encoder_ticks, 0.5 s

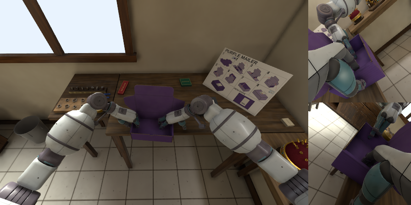R joints 34 39 -39 105 67 -68 -51, 556 -112 22, 11 -1 -99, 7 100 0, 119, tips 22 -14 152, 30 130 153, 6 130 155. L joints 28 33 -25 103 79 -78 -67, 547 120 49, 8 -18 -98, 8 98 -18, 2, tips 23 -44 151, 26 -77 154, 9 -56 79. Torso joints 550. Base. Head 0 49. Camera 130 0 727, 66 0 -75, 0 -100 0
2432,2490,1599,3248,2816,1278,1470,119,22,-14,152,30,130,153,6,130,155,2361,2426,1767,3219,2943,1162,1280,2,23,-44,151,26,-77,154,9,-56,79,550,0,0,2048,2047,2601

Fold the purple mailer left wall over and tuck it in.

2444,2482,1587,3239,2794,1264,1485,119,22,-14,152,30,131,153,5,135,155,2369,2420,1749,3204,2921,1163,1278,0,23,-55,149,26,-63,149,9,-56,79,549,0,0,2048,2047,2601
